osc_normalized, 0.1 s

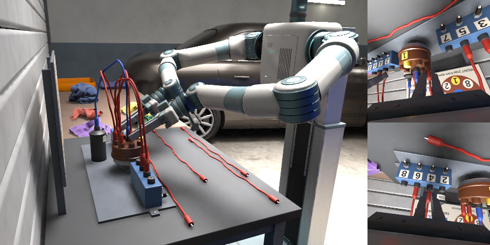R 743 -171 115, 84 0 -54, 0 100 -1, 14. L 750 50 145, 79 -29 -54, 34 94 0, 14. Base. Camera 964 982 471, -38 -88 -28, -92 39 2

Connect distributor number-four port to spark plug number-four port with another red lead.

[-0.005, -0.001, -0.048, 0.001, 0.015, 0.000, 1.00, -0.004, 0.002, -0.048, 0.004, 0.015, 0.000, 1.00, 0.000, 0.000, 0.000]
